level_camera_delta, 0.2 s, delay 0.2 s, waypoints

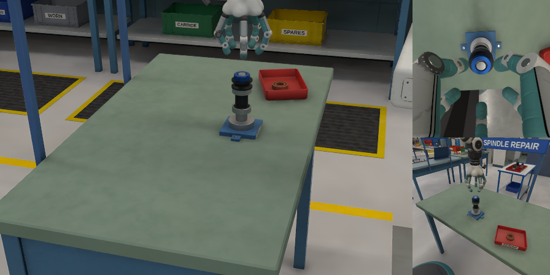R 86 487 1438, 0 100 0, 96 0 28, 66, tips 0 -41 147, 39 -13 146, 25 33 147, -24 34 146, -39 -12 146. Base. Camera 724, -1 46 89, 100 2 0

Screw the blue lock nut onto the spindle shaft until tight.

R499465500500500500499t500500500i501499500m500500500r500500500l500500500 B499501500
